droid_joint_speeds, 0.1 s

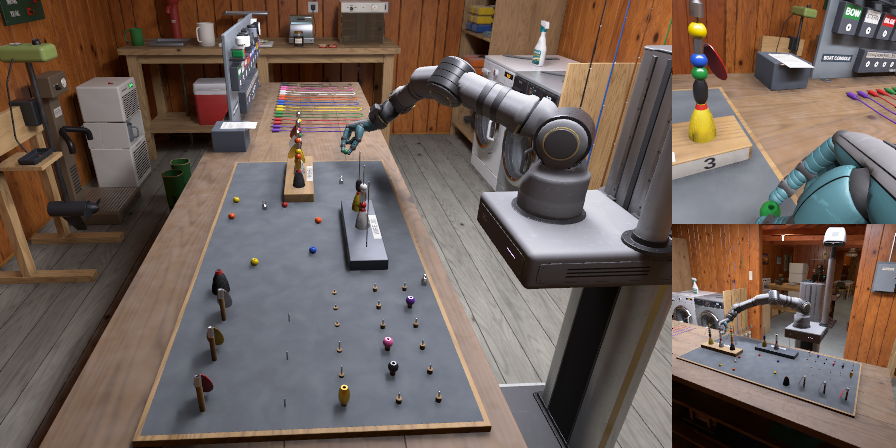R joints 33 68 -51 69 107 60 -48, 459 -462 64, 44 34 -83, 61 -79 0, 5, tips 13 25 104, 13 49 105, 5 37 60. Torso joints 581. Base. Camera 572 907 535, -5 -88 -46, -100 6 0

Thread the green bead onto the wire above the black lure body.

[-0.40, -0.56, -0.09, 0.63, -0.32, 0.35, -0.33, 1.00, 0.000, 0.000, 0.000, 0.000, 0.000, 0.000, 0.000, 0.000, 0.000, 0.000, 0.000, 0.000, 0.00]
